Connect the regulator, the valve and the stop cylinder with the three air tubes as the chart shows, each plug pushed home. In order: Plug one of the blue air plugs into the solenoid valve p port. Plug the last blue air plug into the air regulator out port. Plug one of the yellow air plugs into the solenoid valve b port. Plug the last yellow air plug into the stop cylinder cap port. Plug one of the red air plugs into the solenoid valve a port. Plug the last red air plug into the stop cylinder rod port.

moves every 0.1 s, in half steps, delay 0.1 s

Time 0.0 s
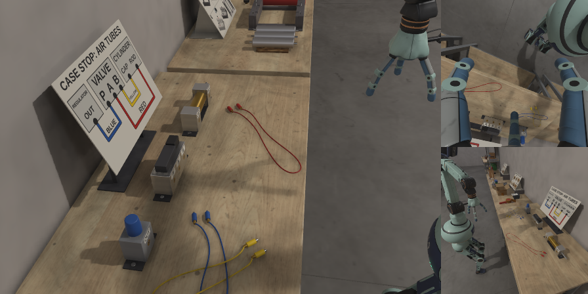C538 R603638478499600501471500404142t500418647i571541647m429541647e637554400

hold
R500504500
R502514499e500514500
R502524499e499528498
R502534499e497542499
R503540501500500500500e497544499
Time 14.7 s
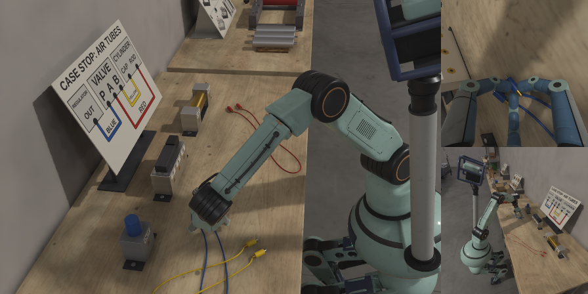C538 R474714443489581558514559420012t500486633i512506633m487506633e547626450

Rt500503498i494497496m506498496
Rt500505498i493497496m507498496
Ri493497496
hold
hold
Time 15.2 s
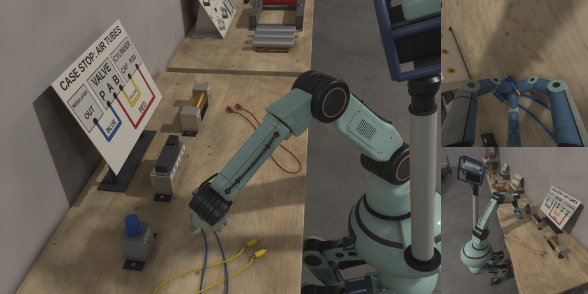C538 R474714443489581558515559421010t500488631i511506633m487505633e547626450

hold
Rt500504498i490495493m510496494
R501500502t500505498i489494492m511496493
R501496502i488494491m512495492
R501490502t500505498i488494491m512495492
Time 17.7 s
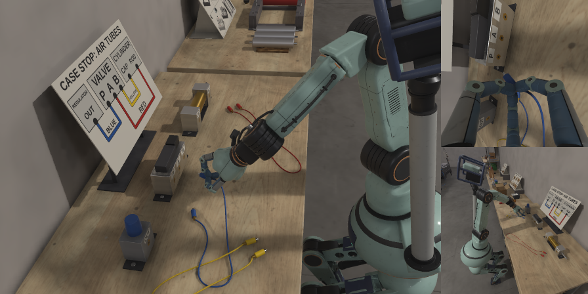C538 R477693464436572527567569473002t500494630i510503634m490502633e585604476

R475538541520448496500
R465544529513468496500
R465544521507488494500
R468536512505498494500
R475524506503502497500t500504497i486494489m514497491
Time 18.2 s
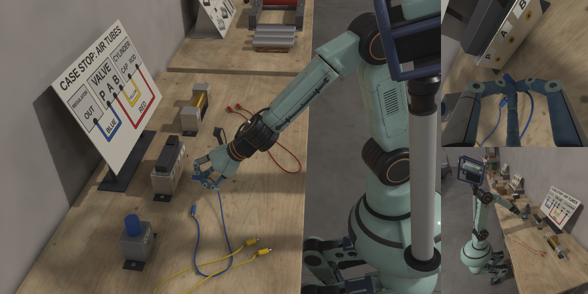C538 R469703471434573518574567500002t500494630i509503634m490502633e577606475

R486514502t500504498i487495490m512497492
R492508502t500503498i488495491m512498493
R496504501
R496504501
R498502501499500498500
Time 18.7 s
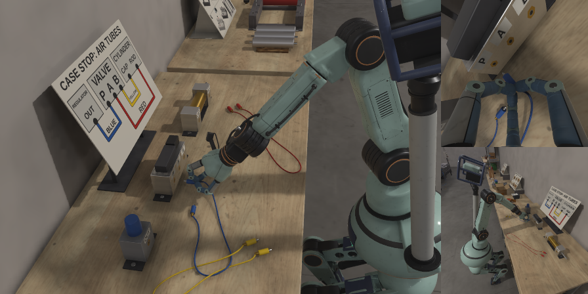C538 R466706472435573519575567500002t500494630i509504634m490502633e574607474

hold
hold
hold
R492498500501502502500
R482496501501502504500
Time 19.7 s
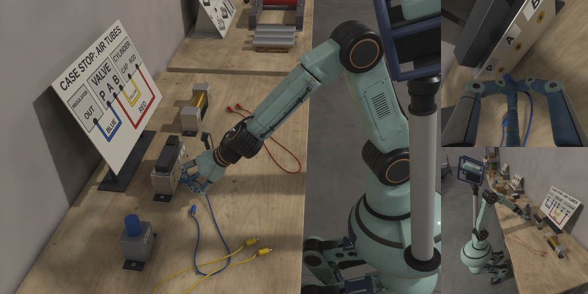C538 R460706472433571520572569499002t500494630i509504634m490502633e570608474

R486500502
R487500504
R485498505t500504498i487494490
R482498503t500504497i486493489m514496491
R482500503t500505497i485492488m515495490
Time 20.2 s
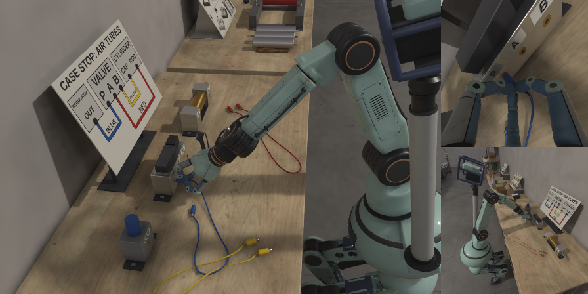C538 R458705473433571520573569498002t500495630i509505634m489503633e568609473

Ri484491487m516494489
hold
hold
R494500502
R498500501
R500500500
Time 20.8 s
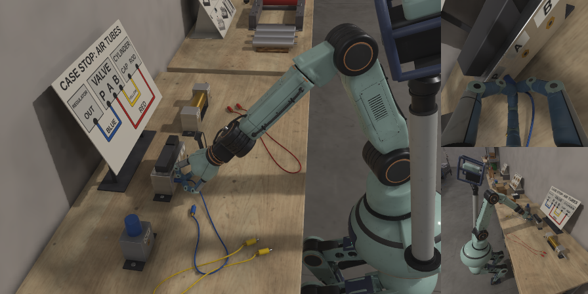C538 R457705473433571520572569498002t500495630i509505634m489503633e567610473

R502502499
hold
R502500499i486493489m514496490
Rt500503498i487494491m512497492
Ri487493490m513497491
Ri488494491m512497492
R500500500t500499499i492497493m508499494
Rt500492502i501502497m499504498
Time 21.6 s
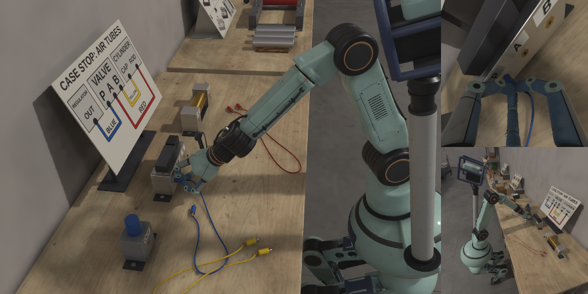C538 R457706473433571520572569499002t500494630i509504634m489502633e568610473

Rt500486503i507506498m494507499
R502498501t500493502i504504499m497505500
R508490500t500489501i510507500m492508501
R514482498t500494500i507504500m495505500
R520474496i505503500
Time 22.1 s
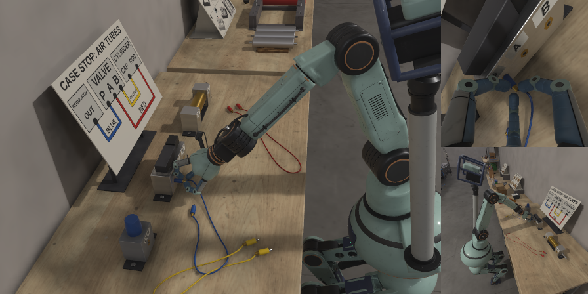C538 R458703473433571520572569499024t500479632i518510632m483510632e570608474

R522470496m498501500
R525462494
R530456495
R525462494
R515476495
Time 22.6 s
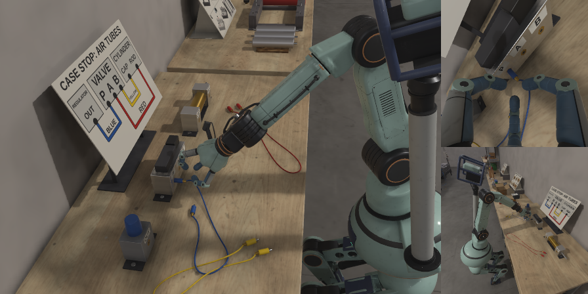C538 R466693472433571520572569498028t500478633i519511632m481511632e581605475

R506488498
hold
hold
hold
R501500483498506499500
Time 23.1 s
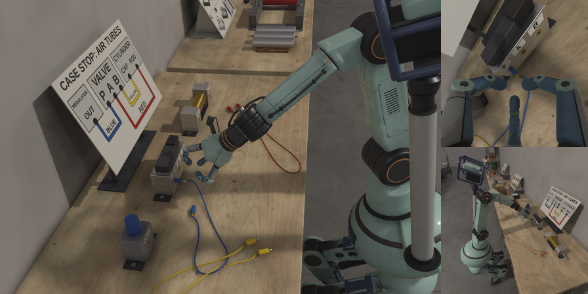C538 R466692471433571520573569498028t500478633i519511632m481511632e582604475

R502500464493514498500
R500500452485536498500
R498502452478558496500
R497506455477572494500
R497508457482578495500
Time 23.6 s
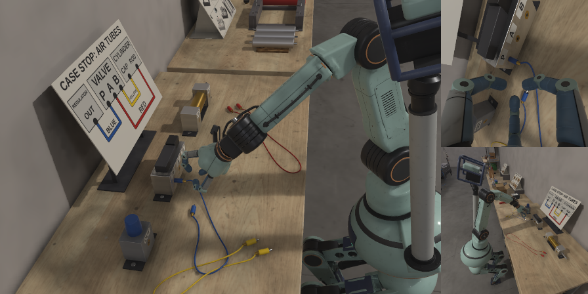C538 R467692460446577534565563459028t500478633i519511632m481511632e573607471

R499512461487578498500
R498514465489580497500
R496520466493582498500
R495524468498580499500
R496532472500572500500
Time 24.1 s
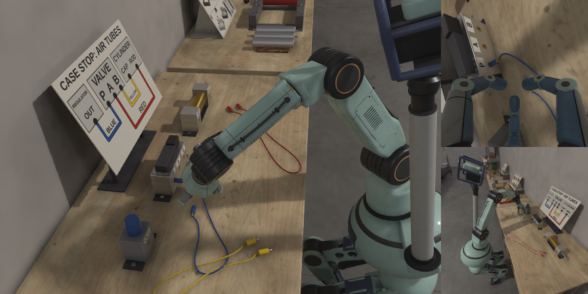C538 R467698450487583555512556418028t500478633i519511632m481511632e551621456

R497538476503560497500
R499538482505536494500
R500538487505512494500
R500526494
R499516498
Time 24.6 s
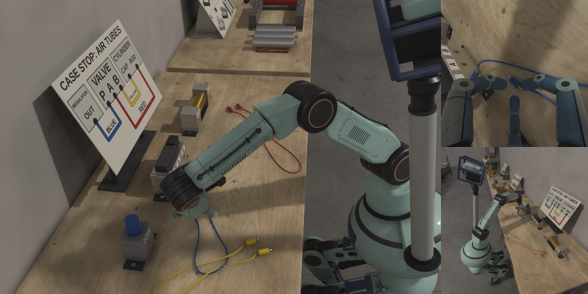C538 R468706446502581559495559419028t500478633i519511632m481511632e540633449

R500508500499500498500
R500504500
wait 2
R500500500
hold
R498502501
R490512509
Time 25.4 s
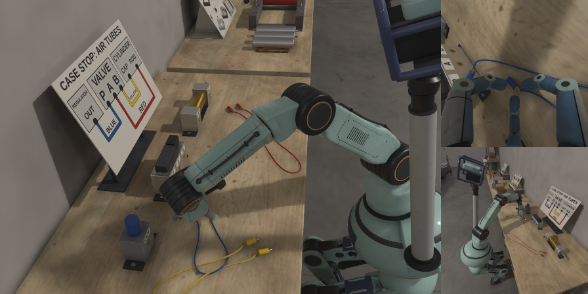C538 R468708446503581558496558419028t500478633i519511632m481511632e539634449

R482524518
R484528515
R489524512
R493518506
R497514503
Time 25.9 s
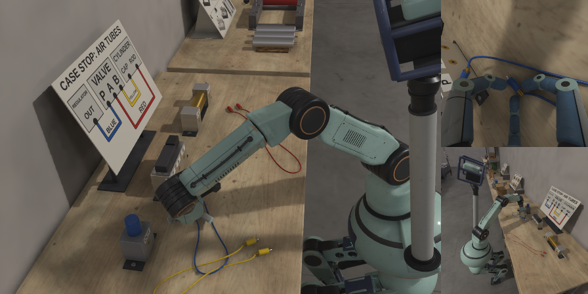C538 R464714449503581558496558419028t500478633i519511632m481511632e536637449

hold
hold
Rt500506500i496499501m504499501
hold
hold
Rt500504500i495498500m504499500
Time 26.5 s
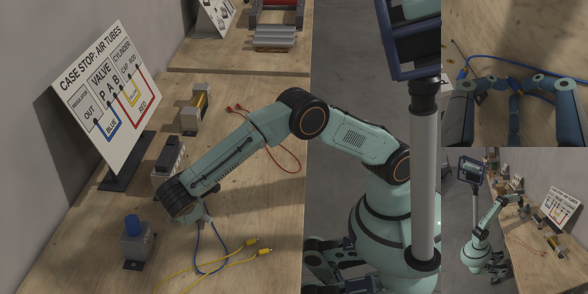C538 R464714449503582558496558419020t500483633i517508633m484508632e536637450

Rt500504500i495498500m505499500
Rt500504500i495498500m505499500
Rt500499500i499501500m504498500
Rm504498500
Rt500501499i496499498m502499499
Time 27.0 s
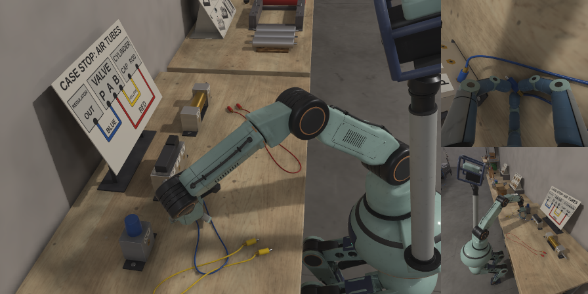C538 R464714450503581558496558419013t500485633i514507633m488506633e536637449

Rt500504498i494498497m504499497
hold
hold
Ri494498497m505499496
Rm506498496
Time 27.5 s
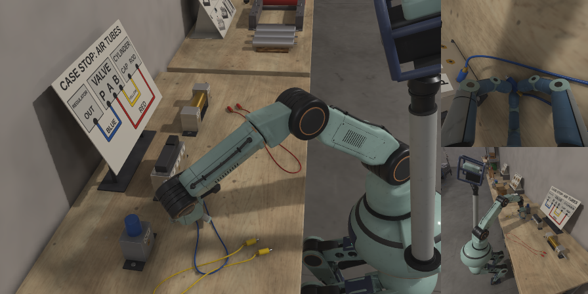C538 R464714450503581558496558419011t500487631i513506633m488506633e536637449

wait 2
Rt500503499i491496494m509497493
Rt500504499i490496494m510497493
R500500500i489496493m511497492
R500496500m512496491
R500490500i488495492
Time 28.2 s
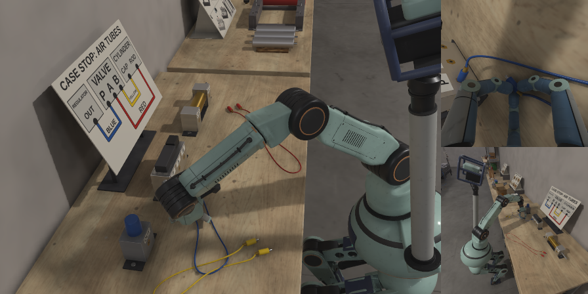C538 R464714450503581558496558419010t500489630i513506633m488505632e536637449

R500482500t500501501i490496494m511497492
R500472500
R500464500i490498494
R500472500t500505497i490496494m509496495
R500484500
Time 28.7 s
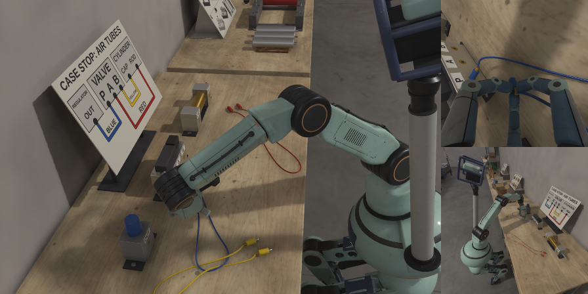C538 R464707450503581558496558419009t500488632i512505632m490506632e538635450

Ri490496494
Rt500506496
Rm509495494
hold
hold
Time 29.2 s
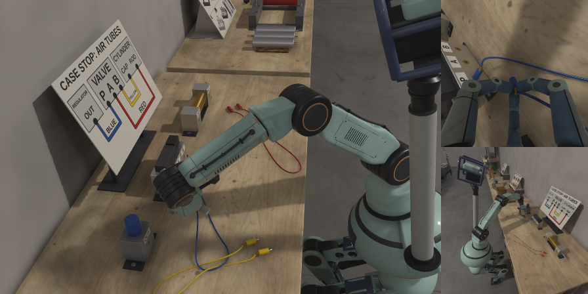C538 R464706450503581558496558419008t500488632i512506633m490505633e538635450

R500482494501496504500
R502462485503490510500
R505454474512474517500
R506454463521456523500
R508462456528444523500
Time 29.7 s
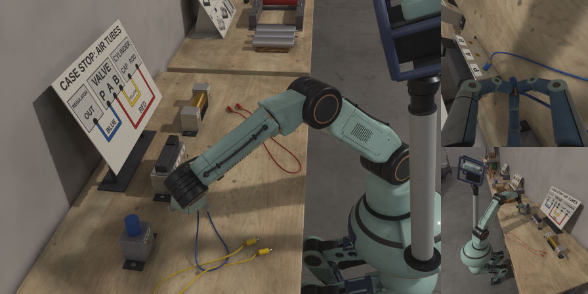C538 R464696443476572565506568427008t500488632i511506633m490505633e546627449

R507472454528440523500
R507482454527438521500i490495493m510495493
R507488454527436519500t500507496i489494492m511495492
R506496452524432518500i488494491m512494491
R506500452523432514500t500508495i486493490m513493490
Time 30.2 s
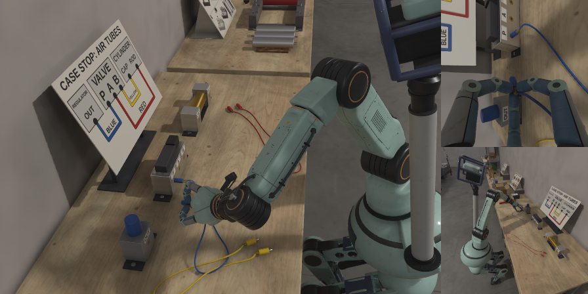C538 R464691431431549553526585455008t500489632i511506633m490506633e560616451

R502504451520434511500t500508495
R495512447517434509500
R485522450517438507500
R472534456516448504500
R462544472513466500500
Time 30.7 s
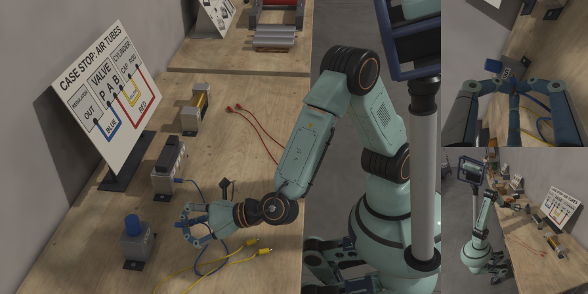C538 R460697416408537511536593492007t500489632i511506633m490505633e562614455

R456546486508484498500
R461536497
R471526502502502499500
R483516505t500507496i488493491m512494491
R490510503500502500500t500506497i490494493m510495493
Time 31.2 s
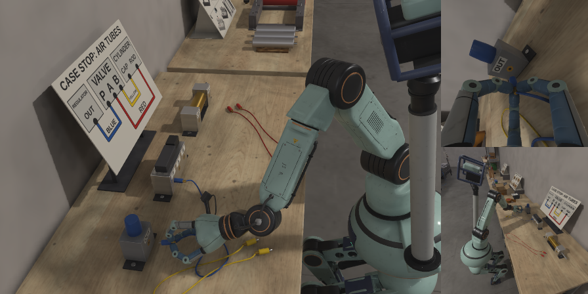C538 R452704415408537510537593496007t500489632i511506633m490505633e554620451

R494506502
hold
R498500501
hold
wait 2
R496502499503504510500
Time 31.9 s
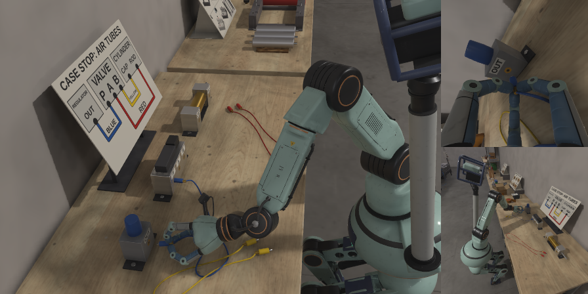C538 R451705415408537510537593496007t500489632i511507633m490506633e554620451

R489504497504508520500
R486504496504508522500t500507496i489493492m511494492
R487502498504506522500t500506496
R485500500503504516500
R484502503
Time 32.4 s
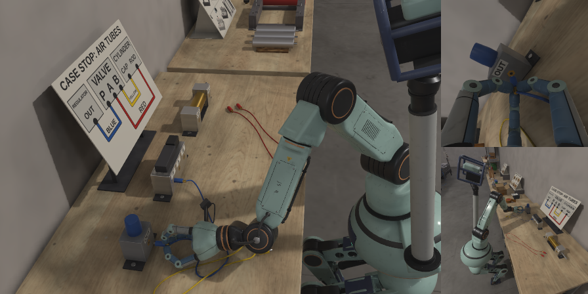C538 R448705415404522516521598498007t500489632i511506634m490506634e548627445

R483502505
R485500505
hold
R492500502t500508495i488492490m512493490
Rt500509494i486492489m514492489
Ri486491489
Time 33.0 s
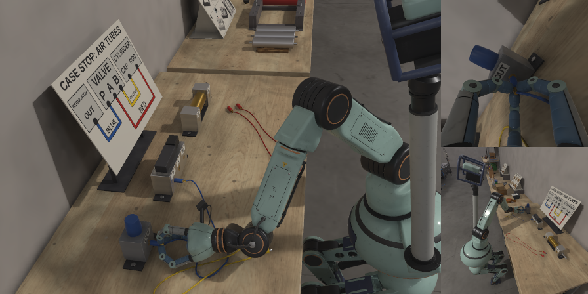C538 R445705415403520517520598498008t500489632i511507634m490506634e547628445

R494500502
R498500501
R504500499
R501500498
R497502497t500507496i489493492m511494492
R493502498
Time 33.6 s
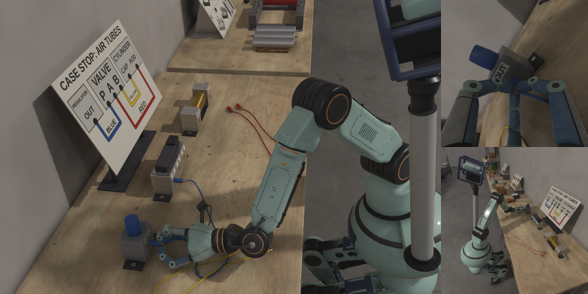C538 R445706415404520517520598498008t500489632i511507634m490506634e547628445

R490502501m511493491
R488500502t500508495i487492490m513493490
R490500501t500509494i486491489m514492488
Rm515492488
hold
hold
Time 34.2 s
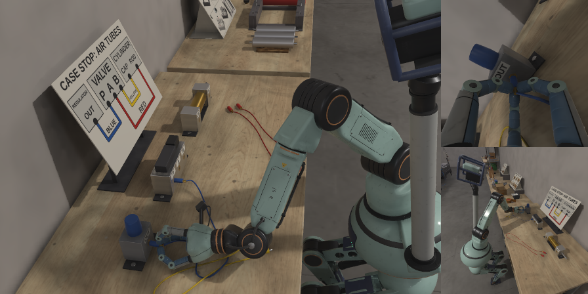C538 R445706415404520517520598498008t500489632i510507633m490506634e546628445

R487500504
R483500505
R479500506
R481502506500502500500
R483500505
hold
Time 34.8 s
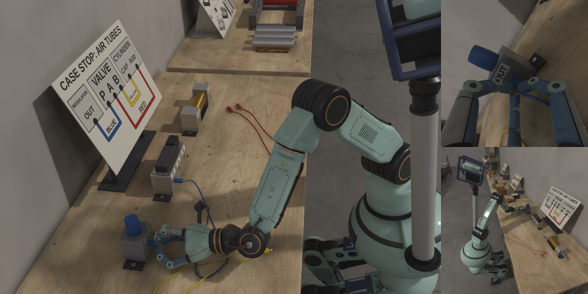C538 R444706415404520517520598498008t500489631i510508633m490506634e546629445

R483502505500500500500
hold
R485502505
R489502503
R494502502
R499502502
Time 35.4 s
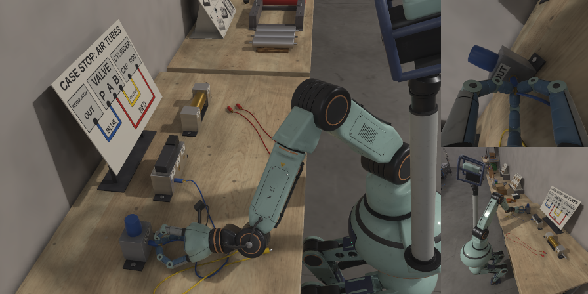C538 R444706415404520517520598498008t500489632i510507633m490506634e546628445

R502502501
hold
R502500499t500508495i488492490m513492489
Rt500506496i490493492m511494491
Rt500507496i489492492m512493491
Ri489492491m512493490
R500500500t500503497i493495493m508496493
R499500502t500497499i501500497m500500496
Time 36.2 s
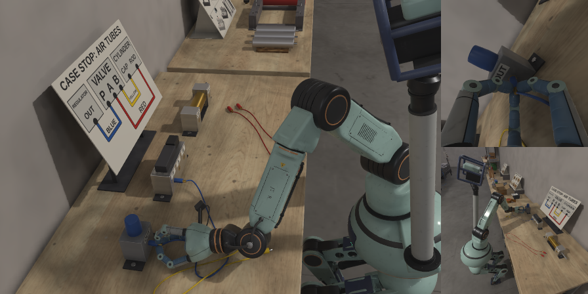C538 R444706416404520517520598498008t500489632i510507634m490506634e546628445

R501500502t500492501i506503499m494504498
R504498499t500494501i505502500m495503499
R510490497t500491501i509505500m491505500
R514480498t500495500m494503501
R518474497
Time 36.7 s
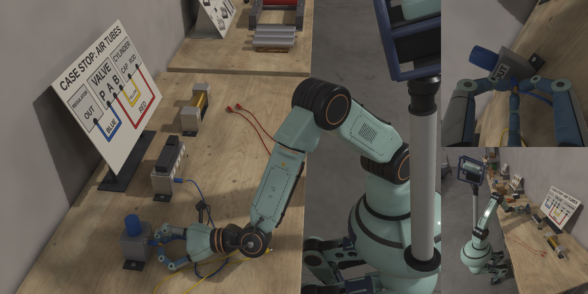C538 R445704415404520517520598498023t500480633i517510633m483509632e548627446

R522472496
R527462494i500500501
R530454495i499500500
R524460497
R516476497
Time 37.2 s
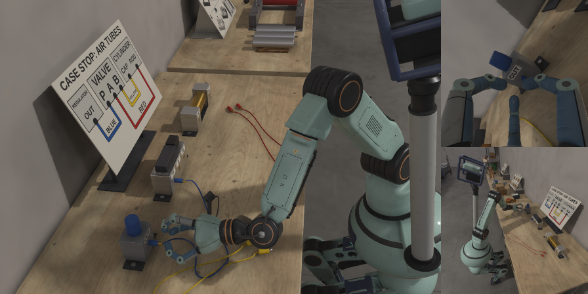C538 R452694414404520517520598498029t500478633i520512633m481511633e555620449

R508490498
hold
hold
hold
R518498503501502498500
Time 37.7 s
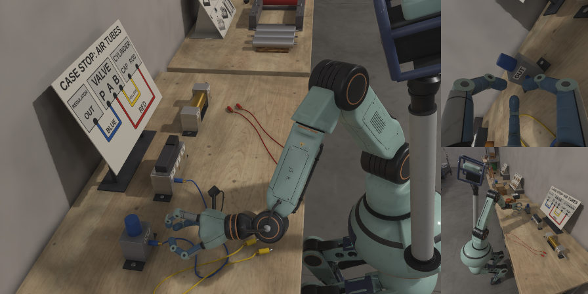C538 R454692414404521517521598498029t500478633i519512632m481511633e556619449

R537496506504508493500
R551496510506524486500
R557494510506542477500
R557494508501552468500
R552496507497556461500
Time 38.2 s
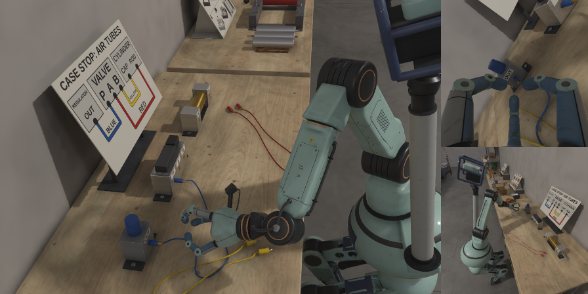C538 R468691417417536543536593492028t500478633i519512632m481511633e561617446

R546496507491554455500
R542496506485552450500
R538498507478546446500
R536500508473542444500
R532502509470536442500
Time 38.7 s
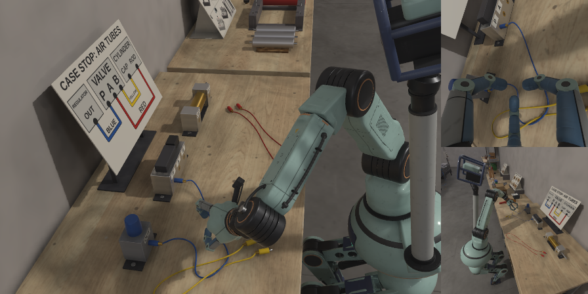C538 R482692419474577559565559452028t500478633i519512632m481511633e557621443

R532506509467530439500
R533512511465526438500
R531516514463522438500
R529522512461516441500
R528530510462514443500
